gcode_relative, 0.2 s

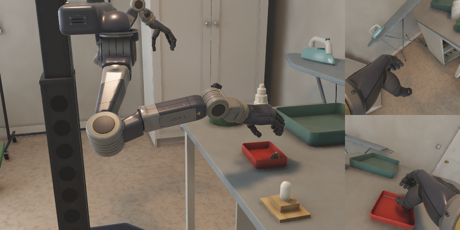R 508 -362 897, 43 34 -83, 90 -15 41, 34, tips 15 23 124, 21 72 126, 3 71 126, -12 72 122, -28 74 109. L 348 447 1047, 0 0 -100, -100 0 0, 73, tips 15 -3 124, 21 -91 125, 4 -91 125, -12 -92 122, -28 -93 108. Base. Camera -3 -1386 1312, 20 93 -31, 98 -21 -2

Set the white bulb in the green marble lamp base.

T1 G91 G1 X-11.4 Y-37.8 Z12.8 A-3.2 B4.2 C0.4 S35.5
T1 M100 (middle) 1.0 1.0 0.0
T2 G91 G1 X0.0 Y0.0 Z0.0 A0.0 B0.0 C0.0 S73.7
